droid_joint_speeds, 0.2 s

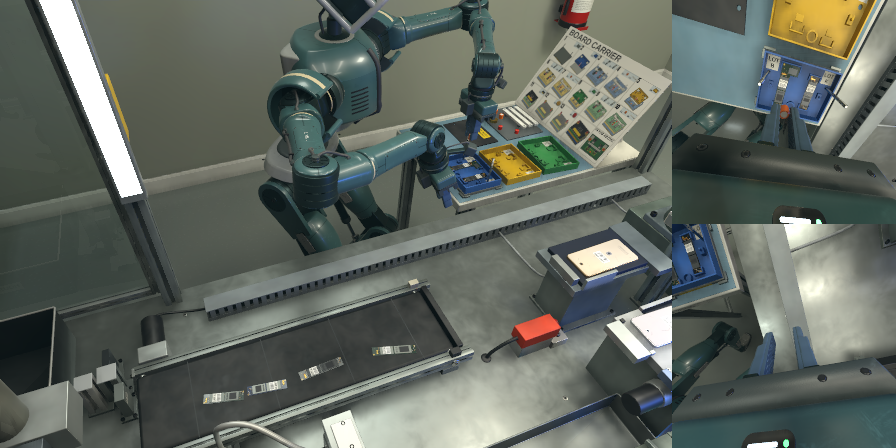R joints 105 59 -104 128 -94 66 27, 406 -167 111, 25 24 -94, 68 -73 0, 26. L joints 102 41 -99 115 98 -86 -60, 398 138 113, 0 0 -100, 74 -68 0, 13. Torso joints 345. Base. Camera 555 -1099 894, -31 65 -69, 90 43 -1

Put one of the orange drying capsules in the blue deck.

[0.03, 0.81, -0.02, 0.01, 0.22, 0.11, -0.78, 0.74, -0.26, -0.46, -0.10, -0.05, -0.27, 0.21, 0.28, 0.93, 0.000, 0.000, 0.000, 0.00]
